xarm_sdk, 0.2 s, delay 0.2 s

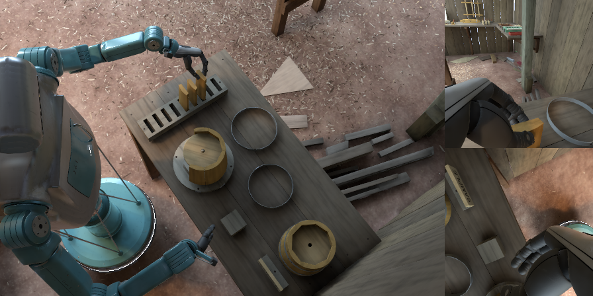R 505 -230 231, 55 72 -42, -26 -33 -91, 29, tips 15 24 124, 21 69 125, 4 69 125. L 509 369 187, 31 -60 -74, -86 -51 6, 11, tips 15 -33 124, 20 -59 125, 4 -59 126. Base. Camera 498 -487 1683, 4 35 -94, 100 -8 2
right.set_servo_cartesian([504.6, -229.8, 231.0, -115.1, 0.2, -37.3])
right.set_gripper_position(261)
right.move_thumb(15.1, 24.3, 124.1)
right.move_index(21.3, 68.8, 125.3)
right.move_middle(4.1, 68.7, 125.0)
left.set_servo_cartesian([509.2, 368.9, 187.1, 175.3, -42.0, -55.9])
left.set_gripper_position(96)
left.move_thumb(15.2, -33.2, 124.1)
left.move_index(20.5, -58.9, 125.0)
left.move_middle(4.4, -59.0, 125.6)
base.move(0.0, 0.0, 0.0)

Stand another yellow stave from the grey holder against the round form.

right.set_servo_cartesian([504.7, -230.0, 230.8, -115.1, 0.2, -37.3])
right.set_gripper_position(262)
right.move_thumb(15.1, 23.8, 124.6)
right.move_index(21.6, 69.3, 125.2)
right.move_middle(4.1, 68.6, 124.9)
left.set_servo_cartesian([531.6, 328.0, 256.0, 175.2, -42.1, -55.9])
left.set_gripper_position(0)
left.move_thumb(17.1, -48.1, 119.4)
left.move_index(20.8, -48.9, 121.2)
left.move_middle(4.8, -52.9, 122.6)
